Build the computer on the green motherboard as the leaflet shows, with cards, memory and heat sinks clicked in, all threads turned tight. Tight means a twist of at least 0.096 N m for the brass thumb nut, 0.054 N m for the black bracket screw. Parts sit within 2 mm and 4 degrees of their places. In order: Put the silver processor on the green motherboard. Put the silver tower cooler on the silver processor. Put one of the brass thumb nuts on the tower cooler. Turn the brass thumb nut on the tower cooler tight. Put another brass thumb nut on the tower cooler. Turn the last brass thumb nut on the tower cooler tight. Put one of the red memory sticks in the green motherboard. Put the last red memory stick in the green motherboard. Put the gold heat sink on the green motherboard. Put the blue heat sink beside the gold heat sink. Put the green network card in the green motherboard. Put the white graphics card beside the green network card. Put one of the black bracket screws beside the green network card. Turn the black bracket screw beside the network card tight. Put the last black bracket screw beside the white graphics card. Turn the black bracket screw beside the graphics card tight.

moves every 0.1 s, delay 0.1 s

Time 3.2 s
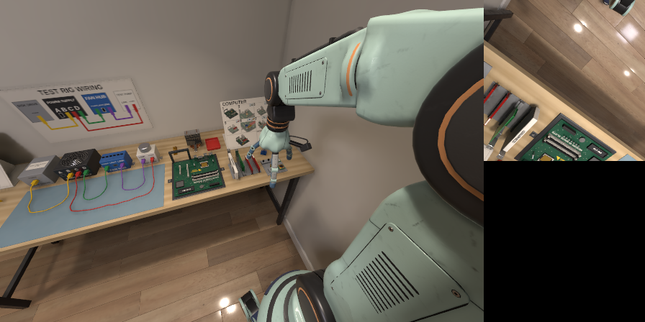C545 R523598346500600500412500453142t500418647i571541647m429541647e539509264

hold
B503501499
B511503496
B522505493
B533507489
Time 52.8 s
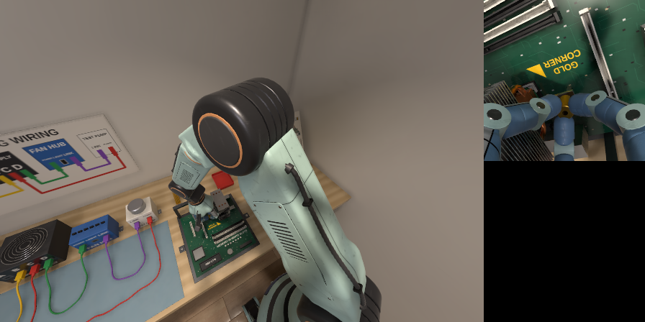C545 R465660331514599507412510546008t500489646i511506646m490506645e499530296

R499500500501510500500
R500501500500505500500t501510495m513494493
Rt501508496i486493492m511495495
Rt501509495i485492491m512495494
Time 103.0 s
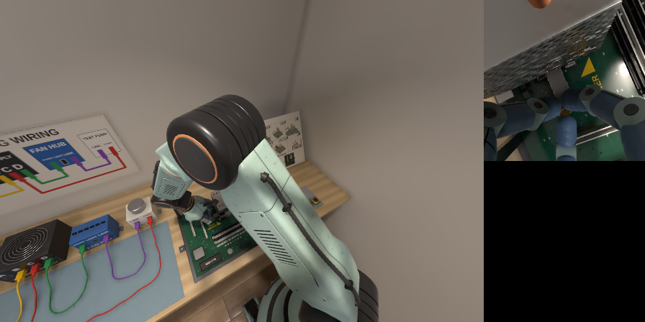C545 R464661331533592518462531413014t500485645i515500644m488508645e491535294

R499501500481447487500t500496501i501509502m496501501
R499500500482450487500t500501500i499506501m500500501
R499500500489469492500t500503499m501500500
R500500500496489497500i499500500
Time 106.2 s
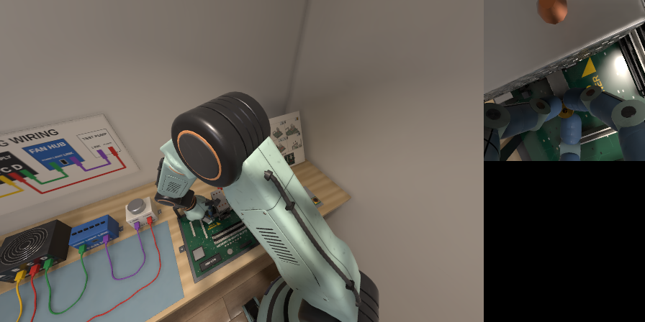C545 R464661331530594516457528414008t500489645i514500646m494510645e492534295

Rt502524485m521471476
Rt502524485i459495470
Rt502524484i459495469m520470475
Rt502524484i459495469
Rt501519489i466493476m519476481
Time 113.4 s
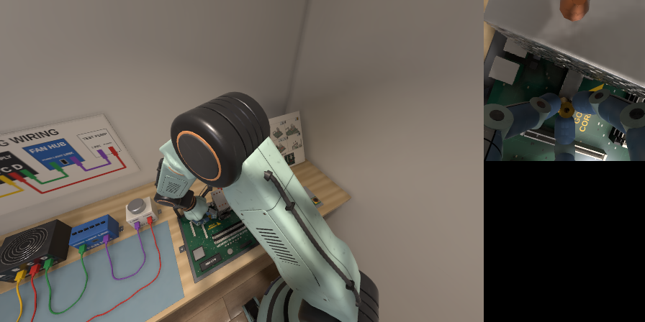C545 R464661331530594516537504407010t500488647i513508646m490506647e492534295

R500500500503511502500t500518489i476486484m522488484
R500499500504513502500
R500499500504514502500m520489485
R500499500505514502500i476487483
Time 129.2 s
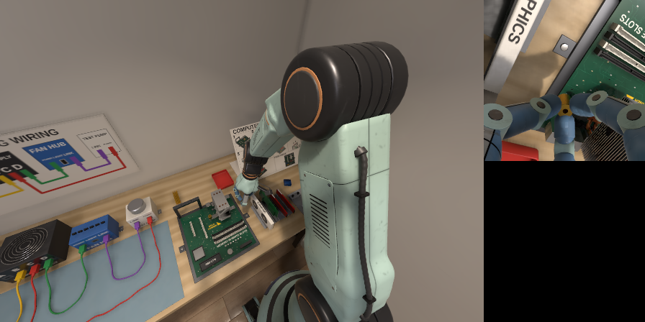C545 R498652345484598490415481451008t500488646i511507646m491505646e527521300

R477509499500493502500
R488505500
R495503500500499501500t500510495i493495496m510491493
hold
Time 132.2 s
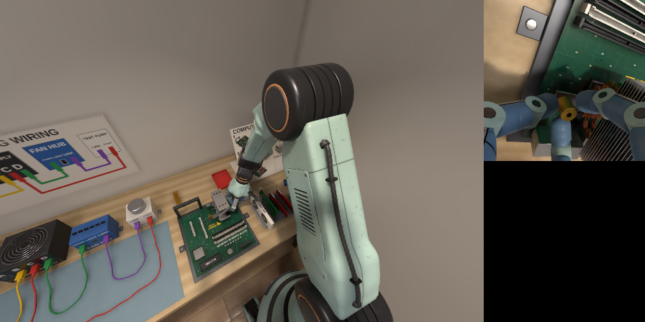C545 R490661345469593481412465468023t500482646i519511647m483507646e523530312

R502501501496499513500m498503501
R501500501502489511500
R501500500509479509500m501500500
R500500500512474507500
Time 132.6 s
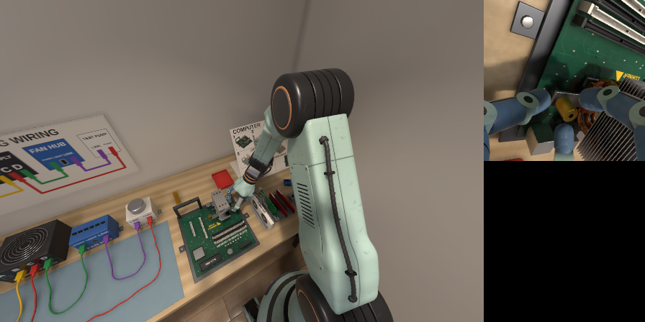C545 R490661345456587477423450459029t500478646i520512647m480512647e526532316

R500500500512475507500
R500500500508484504500
hold
R500500500501499500500
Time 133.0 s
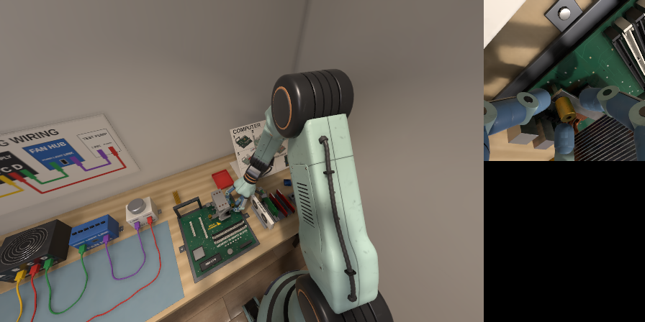C545 R490661345456587476443452433029t500478646i520512647m480511647e526532316

hold
hold
R498501499501500497500t500505500i495497500m505497500
R496501499503500494500t500503500i498498499m502499499
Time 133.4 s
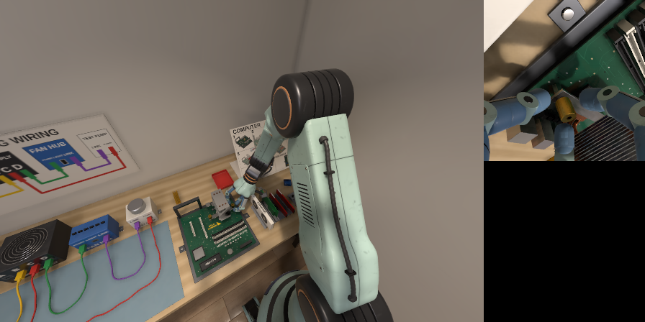C545 R490661345457587477443453432029t500478646i519512647m480511647e526532316

R496500499503500495500t500505498i493496497m506496497
Rt500504500i496497500m504498500
Ri498499501m507496501
R500501500498503499500t500502501i498499501m502499501
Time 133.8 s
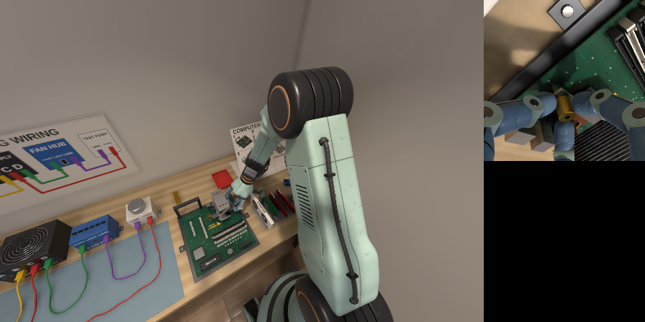C545 R489661345461590479441459431015t500485646i514508646m487508646e524531314

R500500500491521495500t500504500i496498500m504498500
R500500500484540491500t500501500i499500500m501499500
R500500500480548489500t500503498i495498497m506497497
R500500500478550488500t500506496i490495494m511493494
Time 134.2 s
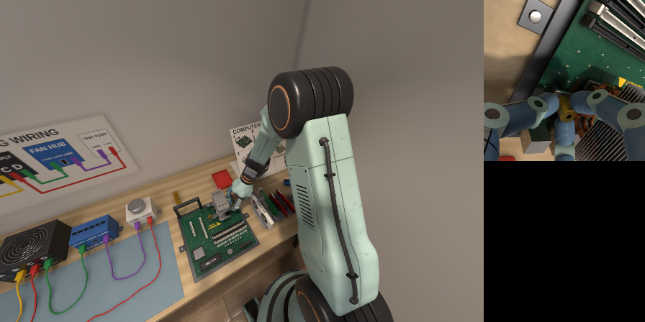C545 R489661345461590480416457467013t500486647i513507647m488507647e524531314

R500500500478550488500t500509495i486493492m514492492
R500500500479551488500m512492493
R500500500479551488500i485495492m510493493
R500499499478551489500
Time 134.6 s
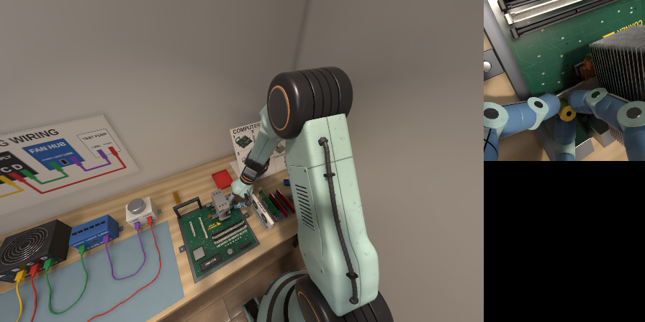C545 R489662345462590480419478554009t500487645i514505646m491506645e524531314

R500499499478551489500i484497492m509493494
R500500500479550489500m509493495
R500500500479550489500
R499500500478551488500
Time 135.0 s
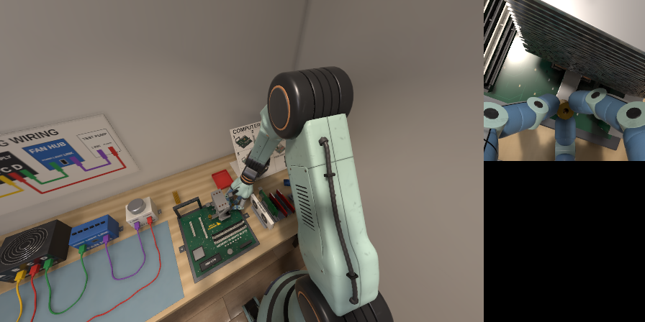C545 R489661345462590480470509595009t500487645i513505646m491506645e524531314

R499500500478550488500
R499500499478550489500
R499500499479551489500t500510495i488497494m508492495
R499500500479551488500
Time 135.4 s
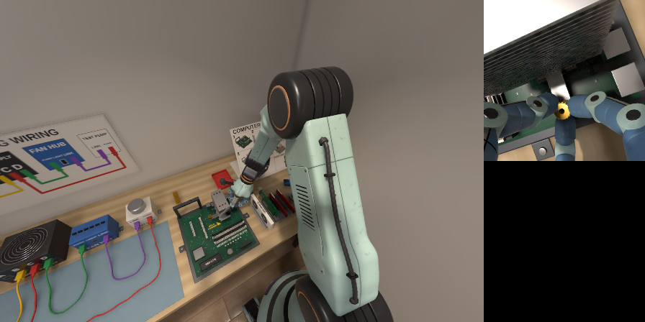C545 R489661345462590479545538581009t500486646i510506644m491506645e524531314

R499500500478551489500i491496496
R500500500478551489500
R500500500479550489500i494495497m510492494
R499500500479550488500
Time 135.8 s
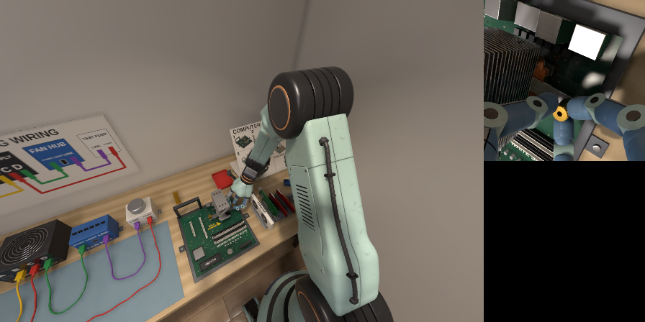C545 R489661345461590480592540502009t500486646i509506644m489506646e525531314

R499501500479550488500
R499501500479550489500m511491493
R499501500478550489500
R499501500478550489500m512489491
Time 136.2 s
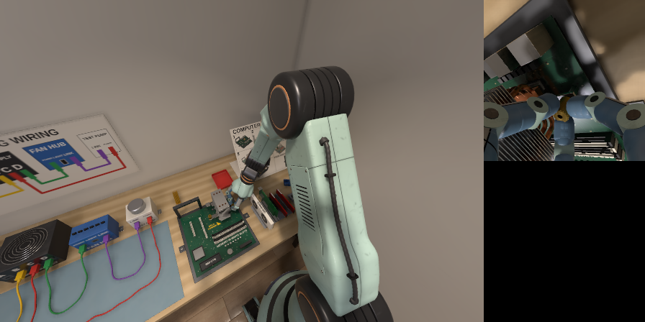C545 R489661345462590480575518436009t500487646i509505644m489507647e524531314

R499501500479550489500
R499501500480548489500
R499500501487529493500
hold
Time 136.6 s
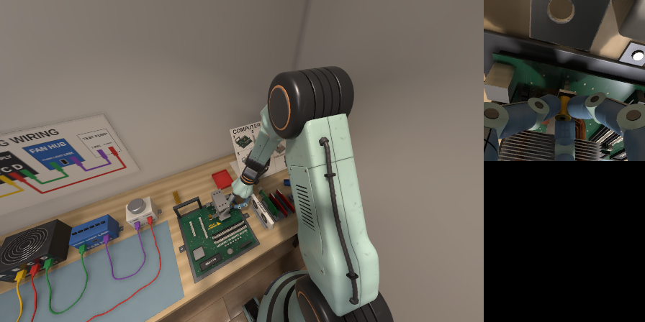C545 R489661345462590479517485403008t500488645i509506644m489507647e524531314

hold
R500501501500500500500
hold
R500500501500500501500t500505498i494496497m510491493
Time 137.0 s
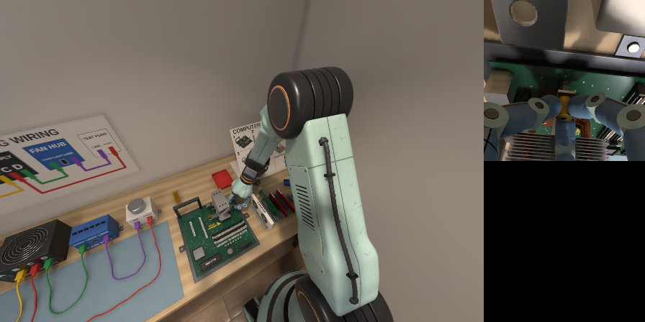C545 R489661345462590479512483402008t500489644i510507645m489507647e524531314

R501501501498499504500t500502499i498499499m503496498
R502501502498496507500t500499500i501500500m499500500
R501501502507479510500t500497500i503501500m497501500
R500500501518462513500t500495500i505502500m497502499
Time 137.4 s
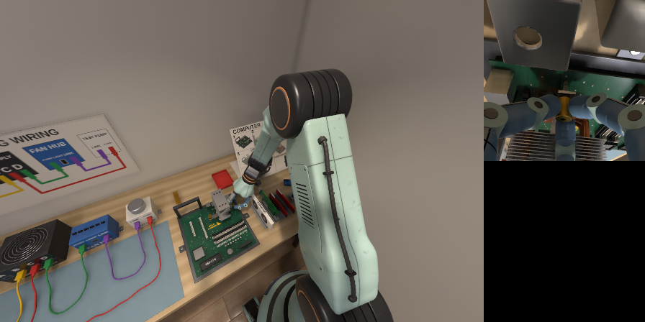C545 R490662345457587476520483403012t500487645i510507645m486509648e526532316

R500499500523454514500t500492501i508504501m494503498
R501500500525451513500m493503499
R501500500525451513500t500495502m496502500
R500500500524451514500i502501501m499500500
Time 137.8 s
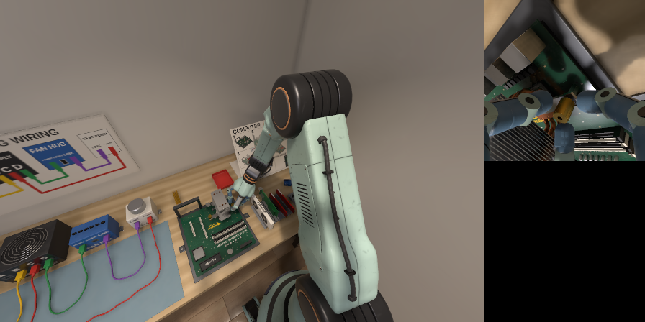C545 R490661345456587476576522439027t500480645i518511646m480512646e526532316

R500500500524451514500i501500501
R500500500524452513500
R500500500525451513500
R500500500524452513500
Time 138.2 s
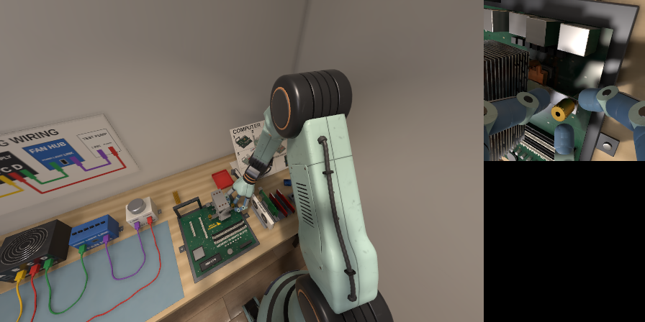C545 R489661345456587476586548516029t500478647i519511647m480511646e526532316

R500500500524452514500
R500500500524451514500
R501500500524451513500
R500500500524452513500
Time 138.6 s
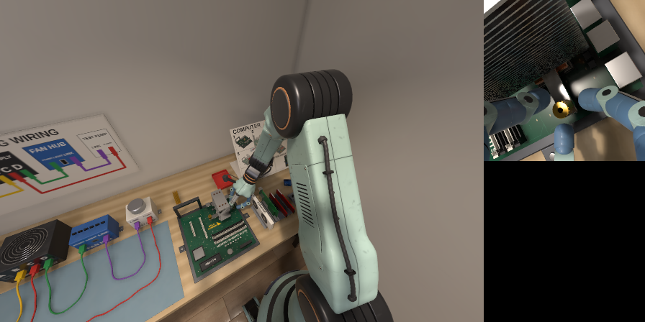C545 R490661345456587476530539587029t500478647i519511647m480511646e526532316

R500500500524452513500
R500500500524452513500
R500500500524451514500
R500500500524451514500
